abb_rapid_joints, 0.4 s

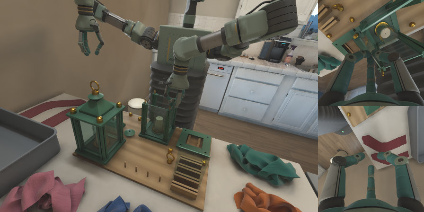R joints 145 66 -123 115 -107 122 -121, 370 -371 361, 0 0 -100, 55 -83 0, 34, tips 0 -25 146, 22 13 146, -22 13 146. L joints 115 20 -116 127 -101 73 -12, 363 62 195, 0 -1 -100, 1 -100 1, 0, tips 0 9 146, 4 -4 145, -5 -4 144. Torso joints 392. Base. Camera 963 185 530, -83 -27 -50, -36 93 9
T_ROB_R: MoveAbsJ [144.5,66.5,-122.5,115.1,-106.7,122.2,-121.2], vmax, fine, tool0;
T_ROB_R: g_MoveTo 34.5;
T_ROB_R: Set_thumb [0.0,-24.9,146.2];
T_ROB_R: Set_index [22.3,12.6,146.3];
T_ROB_R: Set_middle [-21.6,12.9,146.3];
T_ROB_L: MoveAbsJ [115.3,20.4,-116.4,126.5,-100.5,73.3,-11.5], vmax, fine, tool0;
T_ROB_L: g_MoveTo 0.0;
T_ROB_L: Set_thumb [0.0,9.1,145.7];
T_ROB_L: Set_index [4.4,-3.9,145.0];
T_ROB_L: Set_middle [-5.5,-4.2,143.9];
Set_torso [391.9];
Set_base [0.0,0.0,0.0];

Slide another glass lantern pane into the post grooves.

T_ROB_R: MoveAbsJ [144.4,66.4,-122.6,115.0,-106.6,122.1,-121.2], vmax, fine, tool0;
T_ROB_R: g_MoveTo 34.6;
T_ROB_R: Set_index [22.5,13.3,146.3];
T_ROB_R: Set_middle [-21.9,13.0,146.4];
T_ROB_L: MoveAbsJ [115.1,20.4,-116.5,126.4,-100.7,73.2,-11.6], vmax, fine, tool0;
T_ROB_L: Set_thumb [0.0,11.2,145.8];
T_ROB_L: Set_index [5.5,-5.0,145.1];
T_ROB_L: Set_middle [-6.6,-5.2,144.0];
Set_base [0.0,0.1,0.0];
